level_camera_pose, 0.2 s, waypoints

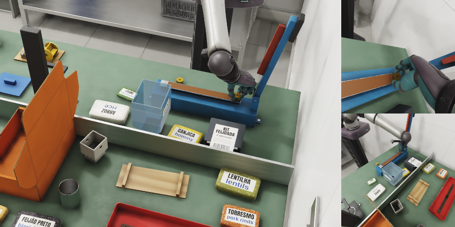R 272 1132 1220, 1 100 1, 81 -2 59, 19, tips 15 28 124, 24 62 125, 6 62 125, -10 40 60, -21 40 54. Base. Camera 2055, 3 71 70, 100 -4 0
R568783555501600501581498559019t500500500i500500500m500500500r500500500l500500500 B500500500

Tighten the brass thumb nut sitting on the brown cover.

R568783555502600500600498503004t502517495i498491497m500491496r500501497l500501498
